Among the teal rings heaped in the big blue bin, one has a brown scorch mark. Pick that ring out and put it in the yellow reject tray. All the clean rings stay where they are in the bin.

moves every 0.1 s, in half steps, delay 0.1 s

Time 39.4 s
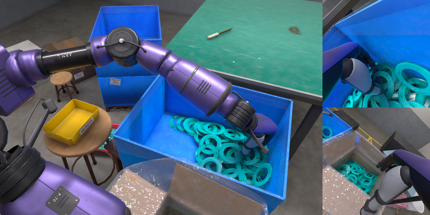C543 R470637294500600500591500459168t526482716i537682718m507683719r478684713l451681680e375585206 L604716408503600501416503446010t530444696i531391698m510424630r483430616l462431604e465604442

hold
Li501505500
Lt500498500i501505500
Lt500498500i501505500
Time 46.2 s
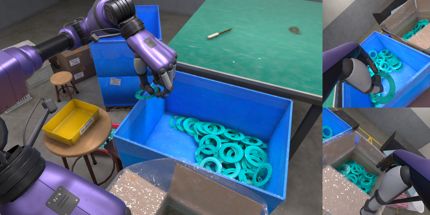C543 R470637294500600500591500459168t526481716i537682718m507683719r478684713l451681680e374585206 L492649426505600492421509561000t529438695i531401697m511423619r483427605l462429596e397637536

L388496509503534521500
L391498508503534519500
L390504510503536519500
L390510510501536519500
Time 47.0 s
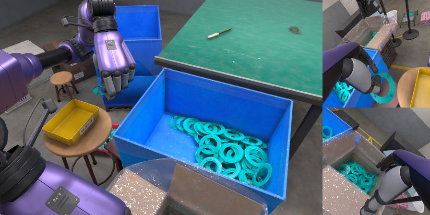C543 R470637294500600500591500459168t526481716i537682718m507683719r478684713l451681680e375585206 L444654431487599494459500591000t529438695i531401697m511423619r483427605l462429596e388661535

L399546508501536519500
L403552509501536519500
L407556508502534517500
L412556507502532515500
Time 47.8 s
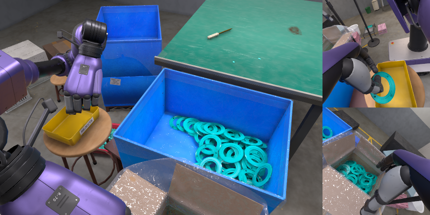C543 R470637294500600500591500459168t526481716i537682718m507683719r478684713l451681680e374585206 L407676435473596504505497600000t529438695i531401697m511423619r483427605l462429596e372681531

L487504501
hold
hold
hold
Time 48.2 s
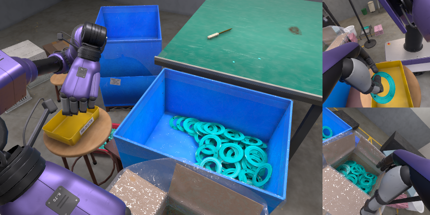C543 R470637294500600500591500459168t526481716i537682718m507683719r478684713l451681680e374585206 L404678435472596505507497600000t529438695i531401697m511423619r483427605l462429596e368679533

hold
L500500502
L500502502
hold
hold
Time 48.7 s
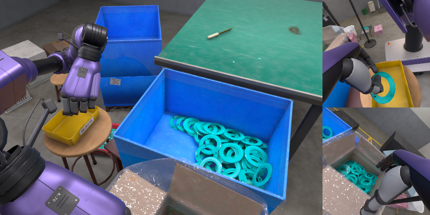C543 R470637294500600500591500459168t526481716i537682718m507683719r478684713l451681680e374585206 L404678435471596505507497600000t529438695i531401697m511423619r483427605l462429596e368679533

hold
L492516500e491480510
L484534498e469480515
L480548499e460488513
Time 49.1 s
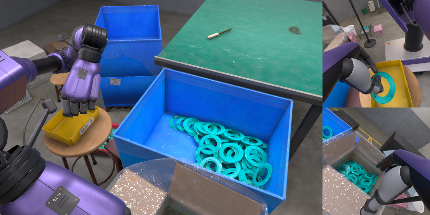C543 R470637294500600500591500459168t526481716i537682718m507683719r478684713l451681680e374585206 L403681435471596505507496600000t529438695i531401697m511423619r483427605l462429596e366678534

L479550501e456484512
L482552499e461490507
L485552500e467504500
L490550500
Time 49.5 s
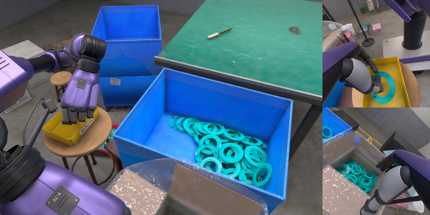C543 R470637294500600500591500459168t526481716i537682718m507683719r478684713l451681680e375585207 L400692435470595506508496600000t529438695i531401697m511423619r483427605l462429596e355678536

L494544500499500498500
L494536499
L496528499
L498522501
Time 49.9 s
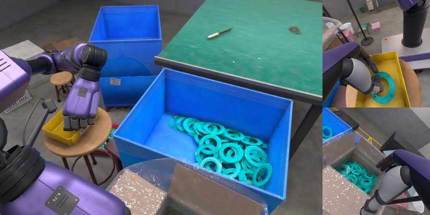C543 R470637294500600500591500459168t526481716i537682718m507683719r478684713l451681680e374585206 L398702435470595506508497600000t529438695i531401697m511423619r483427605l462429596e348681535

L498516501
hold
hold
hold
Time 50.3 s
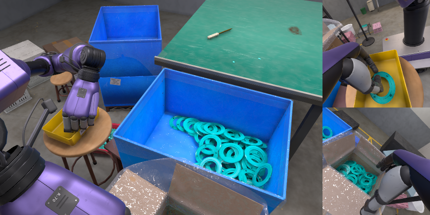C543 R470637294500600500591500459168t526481716i537682718m507683719r478684713l451681680e374585206 L399704434473596503508499600000t529438695i531401697m511424618r483427605l462429596e344684533

hold
Lt500498500i500502500
Lt501500500i500501500m499500500l500500501
Lt500502500i500498500m500500501l500500501
Lt500503499i500497499m501500500l501500500
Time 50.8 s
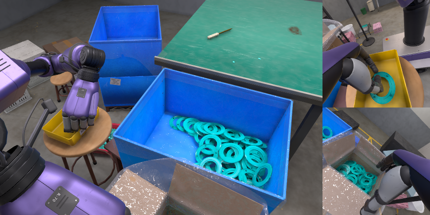C543 R470637294500600500591500459168t526481716i537682718m507683719r478684713l451681680e375585206 L399704434474597503508499600000t529438696i531401698m511424618r483427605l462429596e343685533

L495510503t500504500i500495500m501500500l501500500
Lt500507500i499492500m500500503r500501503l501501502
Lt500505500m500501506r500503506l501502504
Li499496500m500502508r500503508l501502505
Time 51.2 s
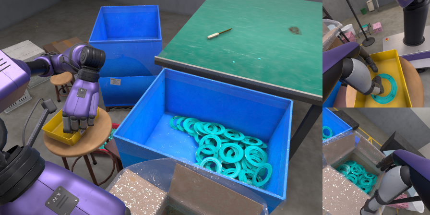C543 R470637294500600500591500459168t526481716i537682718m507683719r478684713l451681680e374585206 L399704434474596503508499600007t529443695i531395698m511424618r483428605l462430596e344685533

Lm500499508r500502509l501501504
Lm500499509r499500508l500500503
L498502501m500497508r499499509l500500503
L499486504m500496508r499498508
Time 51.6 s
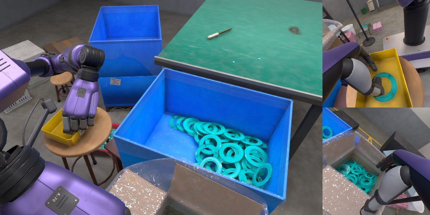C543 R470637294500600500591500459168t526481716i537682718m507683719r478684713l451681680e374585206 L399704434475597503508499600011t529446695i530391698m511426627r483431613l463432602e343685533

L501464504m500495506r499498506
L505438503m500499499r500499501
L514418503m500501496r500500497
L523408508m500501496
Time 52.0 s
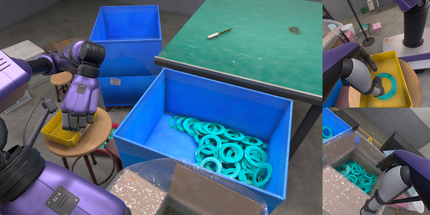C543 R470637294500600500591500459168t526481716i537682718m507683719r478684713l451681680e374585206 L399696435472596504507498600013t529446695i530390698m511422635r482429621l462432604e349682535

L532408510m500501498r500500496
L543412511
L543424511
L537440509e563424514
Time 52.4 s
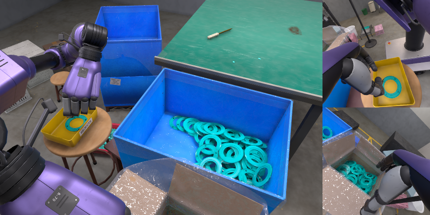C543 R470637294500600500591500459168t526481716i537682718m507683719r478684713l451681680e374585206 L406677437473596505507497600012t529446695i530391698m511424630r482429616l462432604e365671537

L523460506e543440511
Le528466503
L500496502
hold
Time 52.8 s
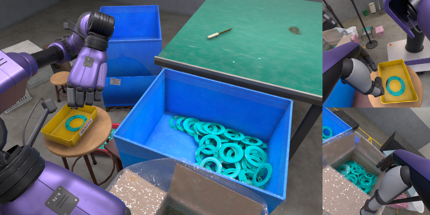C543 R470637294500600500591500459168t526481716i537682718m507683719r478684713l451681680e374584206 L412668438471596505508497600012t529446695i530391698m511424630r482429616l462432604e373663539

hold
hold
hold
hold
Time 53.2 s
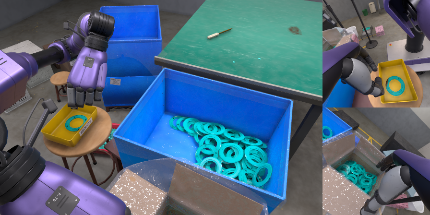C543 R470637294500600500591500459168t526481716i537682718m507683719r478684713l451681680e374584206 L412668438471596505507497600012t529446695i530391698m511424630r482429616l462432604e373663539

hold
hold
hold
hold
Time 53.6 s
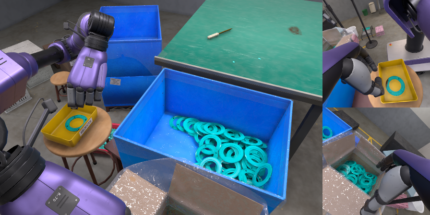C543 R470637294500600500591500459168t526481716i537682718m507683719r478684713l451681680e374584206 L412668438471596505508497600012t529446695i530391698m511424630r482429616l462432604e373663539

done
